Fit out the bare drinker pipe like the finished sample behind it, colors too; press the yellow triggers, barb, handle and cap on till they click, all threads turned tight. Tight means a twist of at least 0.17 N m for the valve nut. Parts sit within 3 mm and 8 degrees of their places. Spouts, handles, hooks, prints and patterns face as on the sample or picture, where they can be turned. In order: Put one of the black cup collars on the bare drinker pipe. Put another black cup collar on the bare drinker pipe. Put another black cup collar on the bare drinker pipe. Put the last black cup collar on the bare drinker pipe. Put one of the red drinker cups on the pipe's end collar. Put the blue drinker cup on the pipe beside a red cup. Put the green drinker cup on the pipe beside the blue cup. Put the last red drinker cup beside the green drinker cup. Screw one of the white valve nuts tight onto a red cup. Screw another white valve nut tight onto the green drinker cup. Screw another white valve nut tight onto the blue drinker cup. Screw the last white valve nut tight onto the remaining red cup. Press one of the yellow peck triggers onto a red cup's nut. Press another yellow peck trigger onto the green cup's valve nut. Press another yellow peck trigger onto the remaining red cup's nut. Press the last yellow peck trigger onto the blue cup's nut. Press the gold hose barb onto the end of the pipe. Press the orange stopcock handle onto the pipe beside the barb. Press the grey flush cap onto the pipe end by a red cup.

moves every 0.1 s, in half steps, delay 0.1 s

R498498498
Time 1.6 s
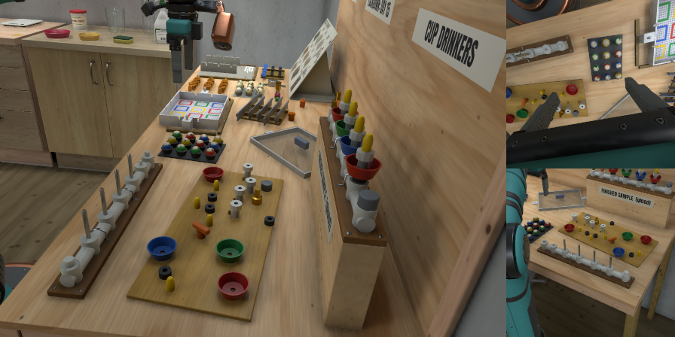C528 R463565482500600500506500600110

E500490
E498467
E497442
E496429
E497439
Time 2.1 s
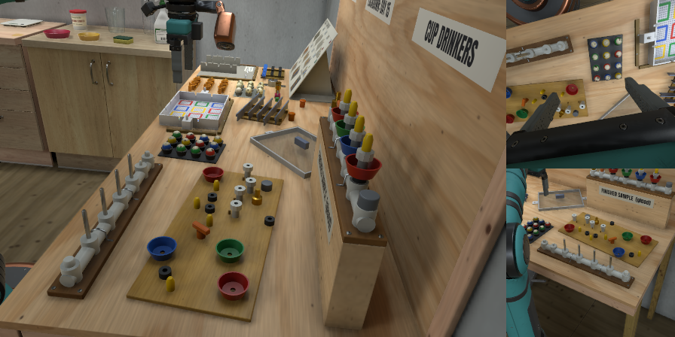C528 R463565482500600500506500600110

hold
hold
hold
hold
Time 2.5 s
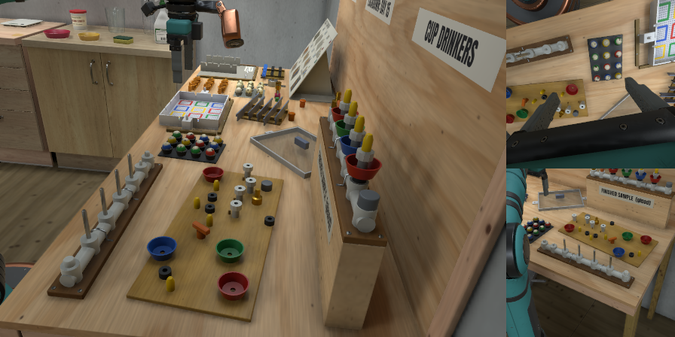C528 R463565482500600500506500600110

hold
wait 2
E508509
E530533
E561566
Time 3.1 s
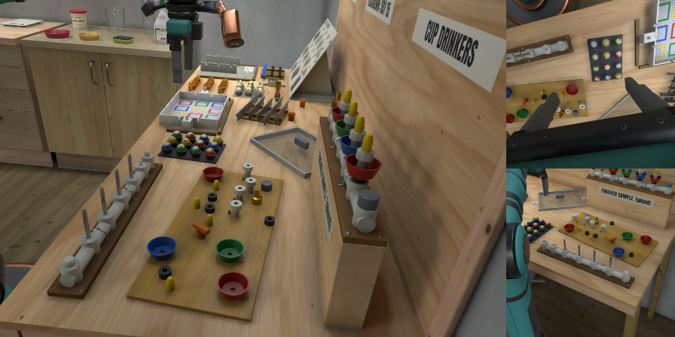C528 R463565482500600500506500600110

E589597
E605614
E603611
E582589
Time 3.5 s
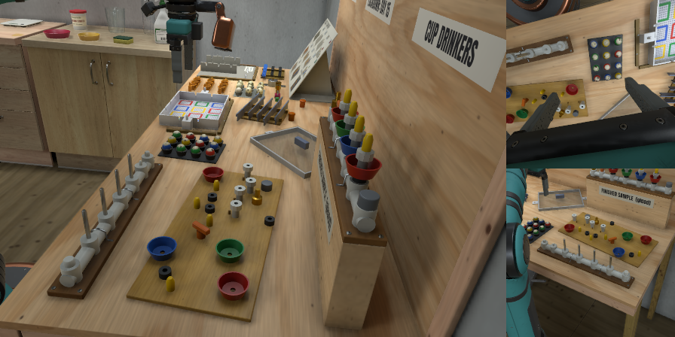C528 R463565482500600500506500600110

hold
hold
hold
hold
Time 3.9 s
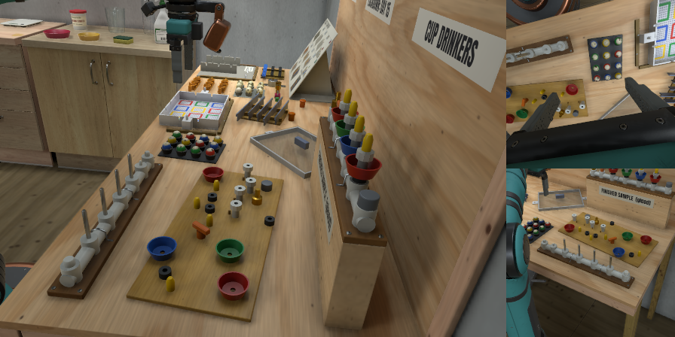C528 R463565482500600500506500600110

hold
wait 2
R503504484500500500460
R512512467500500500460
R525524442500500500460
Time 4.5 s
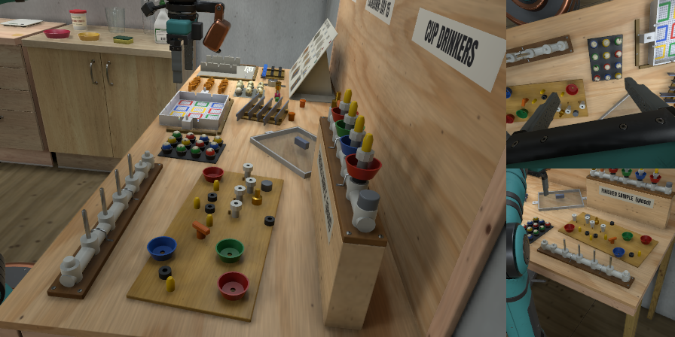C528 R463565481500600500506500600099

R534534424500502500460
R539542408500502500476
R540544401
R543546399500500498500
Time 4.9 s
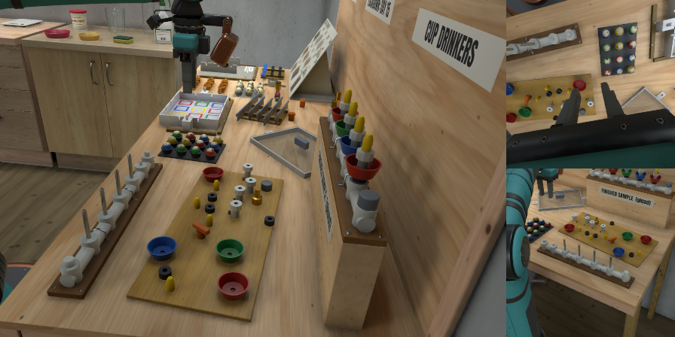C528 R469571469499600500507500600035

R543546399
R543548399
R541550401
R540562409
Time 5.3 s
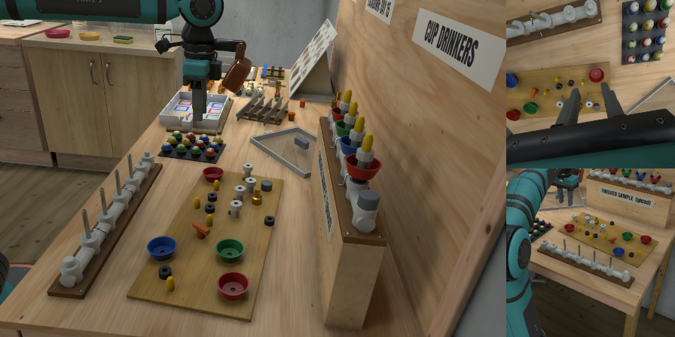C528 R477580450500600501507499600035

R535574419
R526588438498502500500
R517590457
R508578477
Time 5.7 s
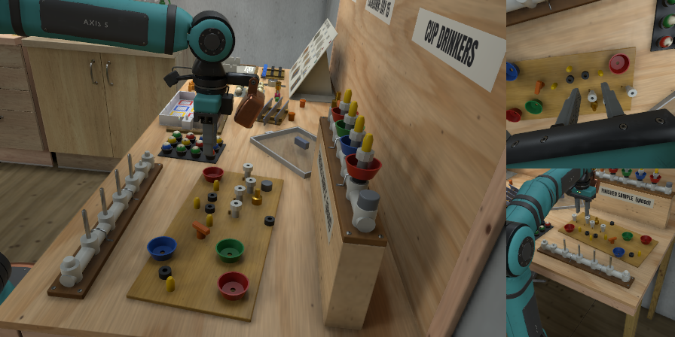C528 R484594435500600501507499600035

R503558490
R500532498
hold
R498500500
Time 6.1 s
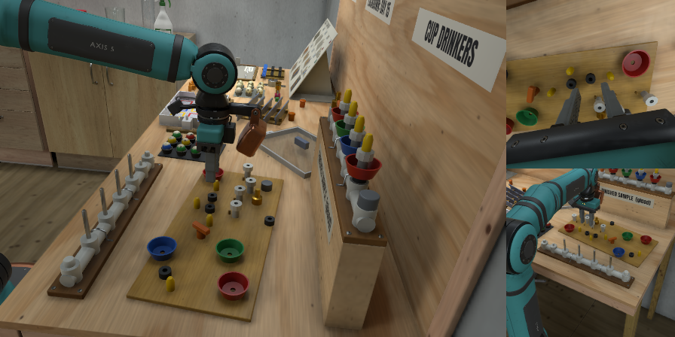C528 R485606432500600500508500600035

hold
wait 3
R496496498
hold
hold
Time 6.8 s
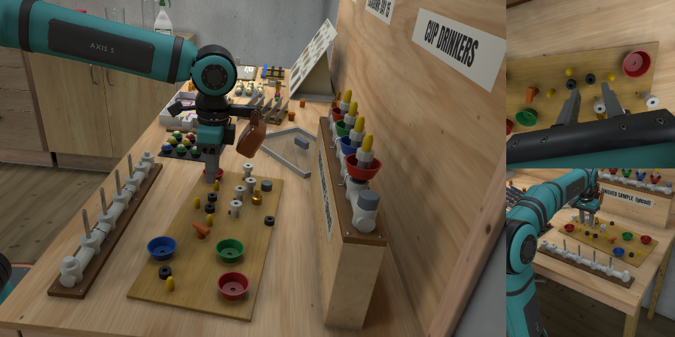C528 R485606432500600500508500600035

hold
R500514500
R500532500
R500552500
R498558500
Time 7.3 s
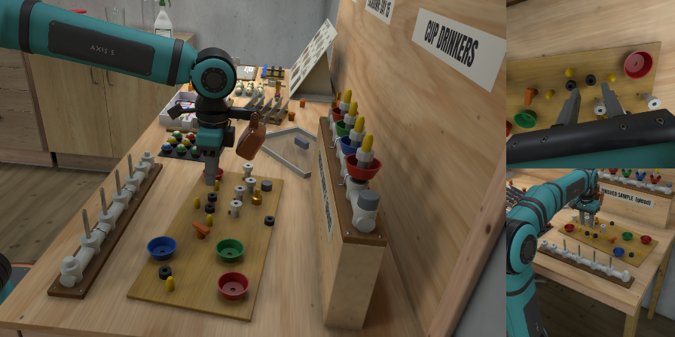C528 R485609432500600500508500600035

R498552500
R498538500
R498522500
hold
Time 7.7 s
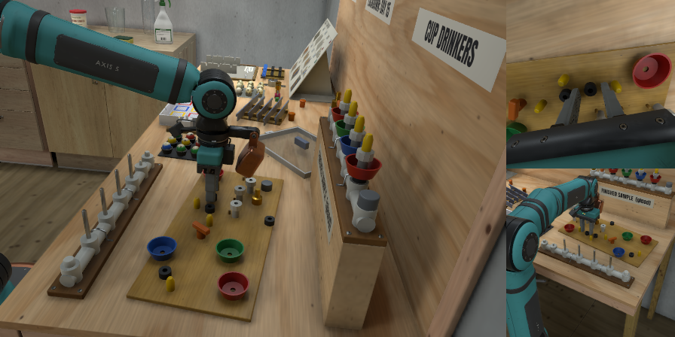C528 R485619432500600500508500600035

hold
R498496498500500500481
hold
hold
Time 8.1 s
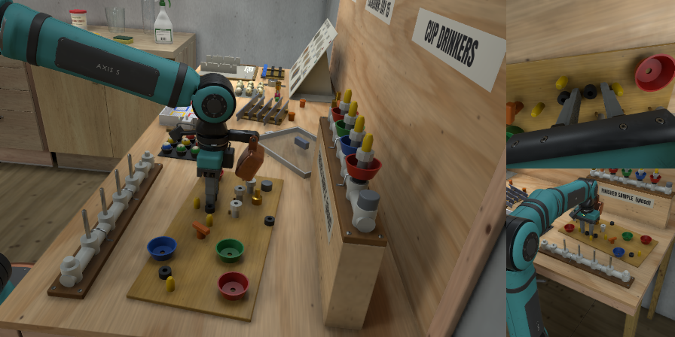C528 R485620432500600500508500600025

hold
R498498500
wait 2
R498482500
R496464500
R482440501
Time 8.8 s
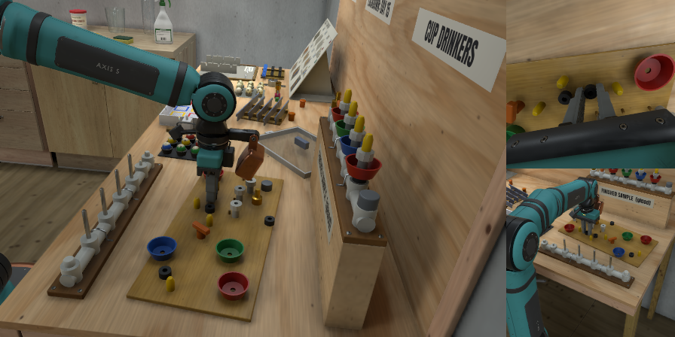C528 R485618432500600500508500600020

R464424503
R438420503
R420426504
R404438507
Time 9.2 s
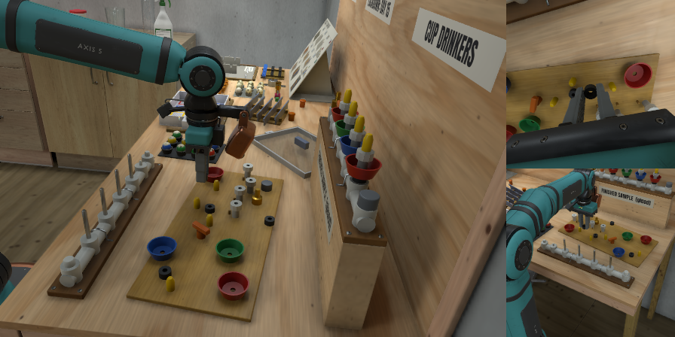C528 R478606433500600500508500600020

R398446508
R392456508
R392464506
R394472508
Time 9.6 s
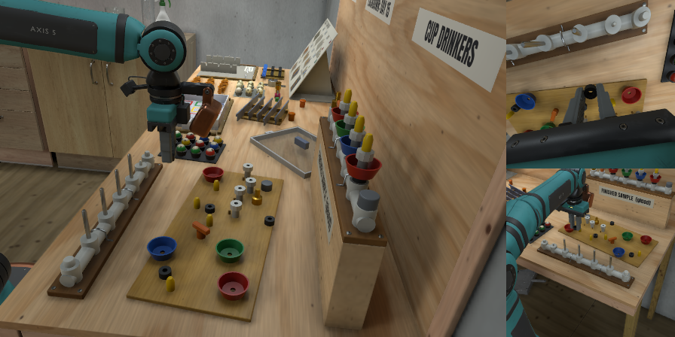C528 R459596434500600500508500600020

R400480508
R420490506
R442496504
R468500502
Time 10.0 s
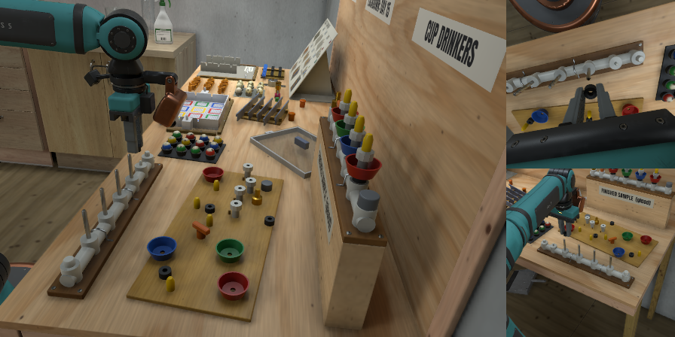C528 R443593436500600500508500600020

hold
hold
hold
R498508498
R496518498
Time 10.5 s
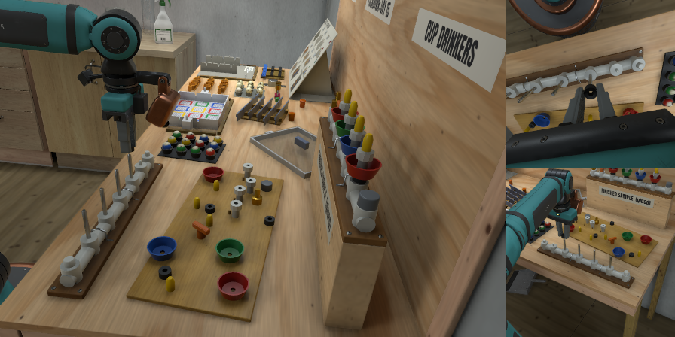C528 R440594436500600500508500600020

R496532498
R498542500
R498556500
R498564500
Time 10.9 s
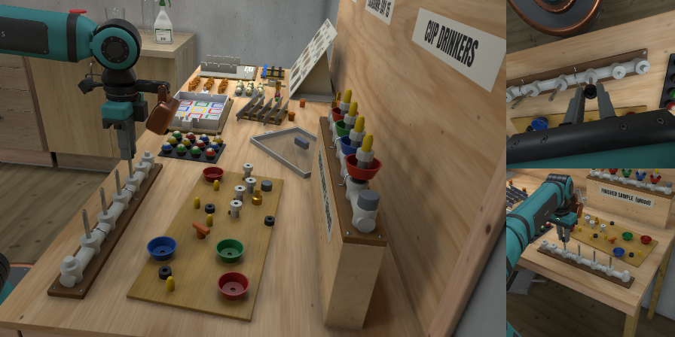C528 R440599436500600500508500600020

R498556500
R498540500500500498512
R498520500
hold
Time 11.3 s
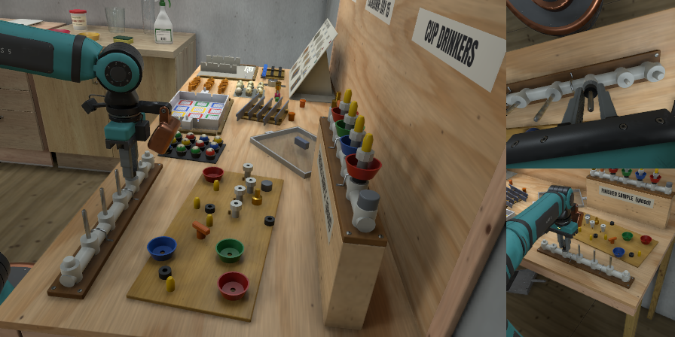C528 R440609436500600500508500600032

hold
hold
hold
R504484500
R514470497
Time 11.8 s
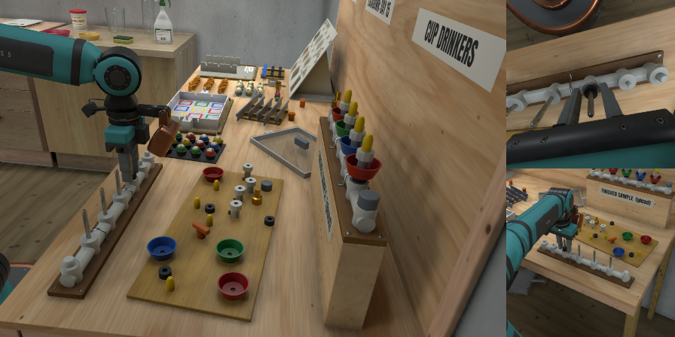C528 R440610436500600500508500600032

R545464490
R575470484500500500503
R602480476
R610490467
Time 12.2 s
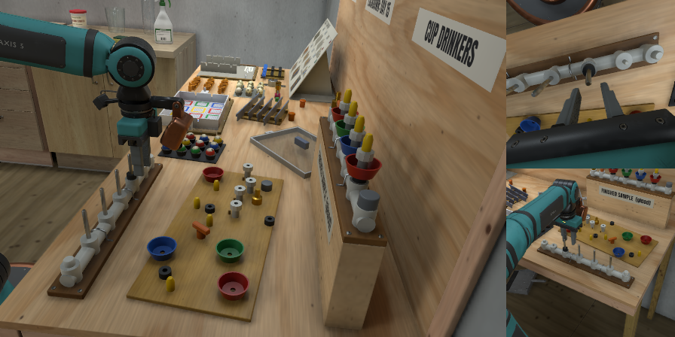C528 R450605434500600500508500600035

R613502461
R609510458500500500500
R605514458
R599516460
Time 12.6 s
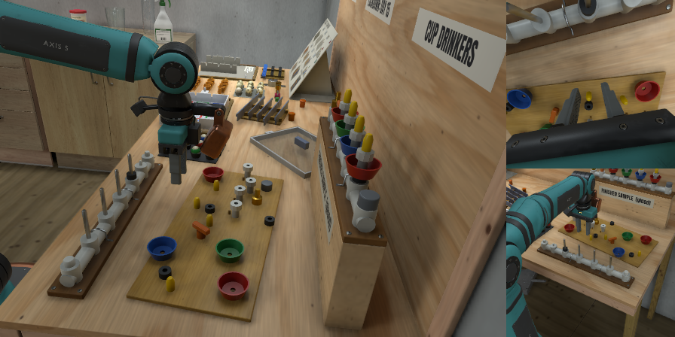C528 R470606427500600500508500600035

R580514468
R556510478
R529504488
hold
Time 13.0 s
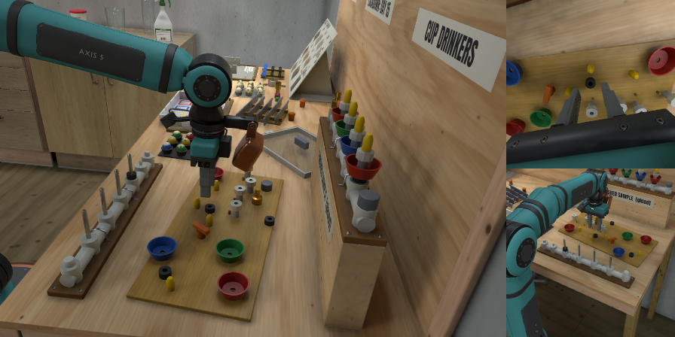C528 R485608421500600500508500600035

hold
hold
R498510500
R498526500
R496542500
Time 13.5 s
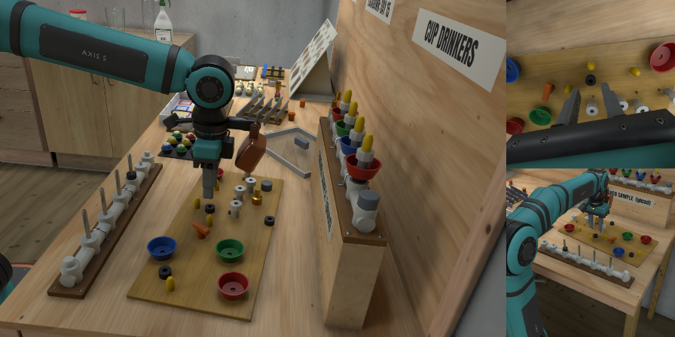C528 R485609421500600500508500600035

R496550500
R496544500
R498532500
R498516500
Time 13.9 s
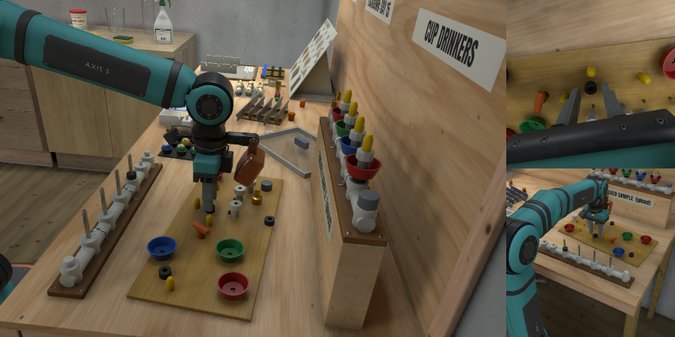C528 R485617421500600500508500600035

hold
hold
R498498500500500500481
hold
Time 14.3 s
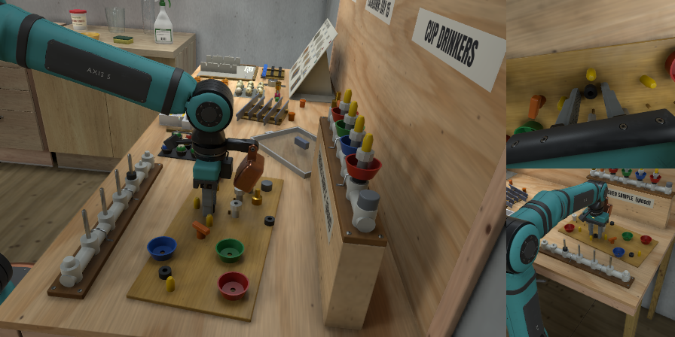C528 R485620421500600500508500600035

hold
hold
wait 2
R498480500
R496462500
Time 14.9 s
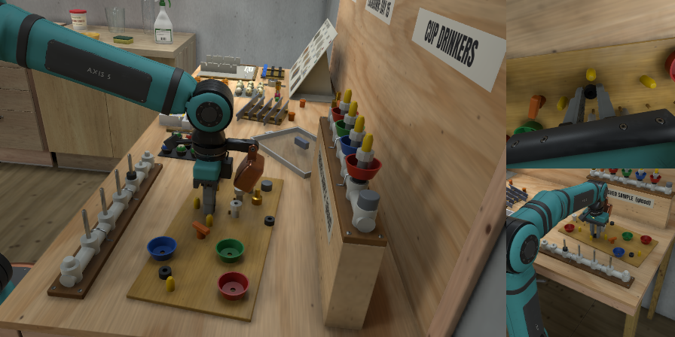C528 R485620421500600500508500600020

R486434499
R472418498
R444416496
R419426494
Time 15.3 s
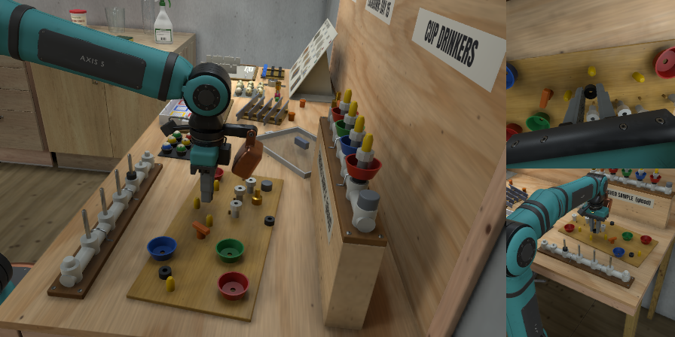C528 R483610421500600500508500600020

R399440494
R391450492
R387460493
R387466493
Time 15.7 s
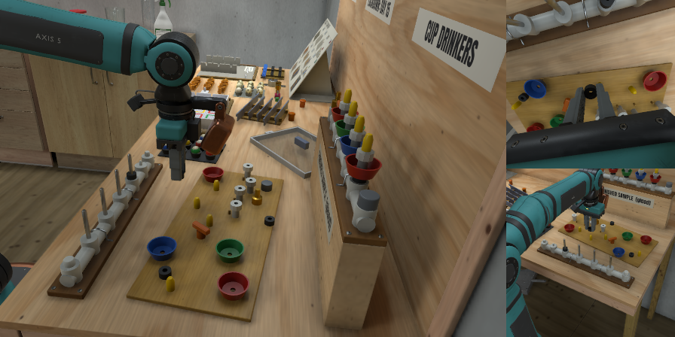C528 R467598420500600500508500600020

R389476493
R395482494
R415492495
R438496497
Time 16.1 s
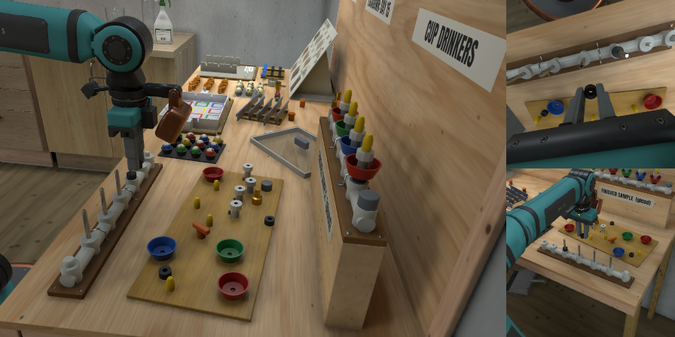C528 R446594419500600500508500600020

R468500498
hold
R496498500
R498498500
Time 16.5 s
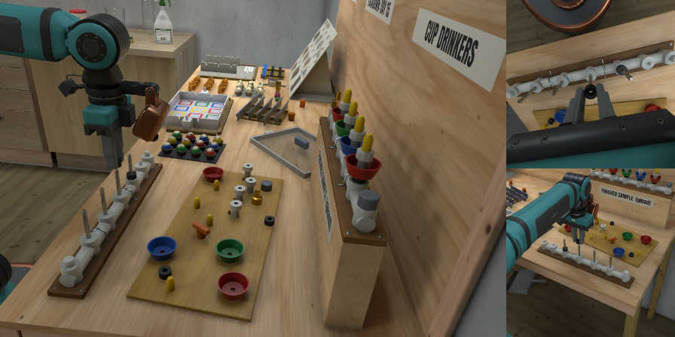C528 R439593418500600500508500600020

hold
R498500500
R498506500
R496514500
R496520500
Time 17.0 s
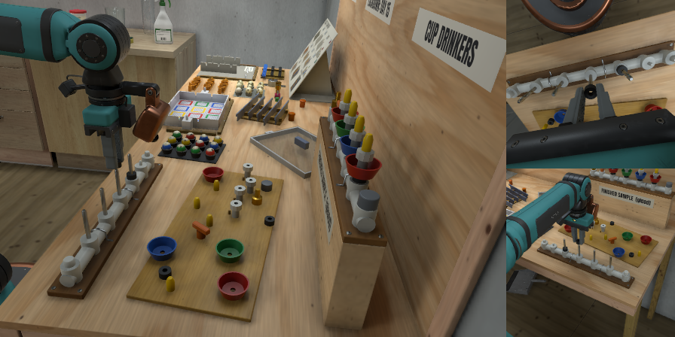C528 R439594418500600500508500600020

R498524500
R498536500
R498548500
R498554500
